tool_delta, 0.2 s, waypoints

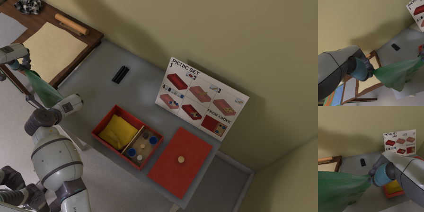R -384 1031 530, -28 84 47, 88 2 47, 0, tips 20 50 153, 30 63 155, 5 58 153. L -554 901 630, -12 99 12, -49 5 -87, 0, tips 16 -53 152, 29 -61 154, 6 -64 157. Base. Camera 1287, 1 90 45, 100 -1 0

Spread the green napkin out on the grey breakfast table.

R494486480512486491500t505530487i499477490m502492495 L491519511490506502500t509473489i500520491m501513493 B500500500
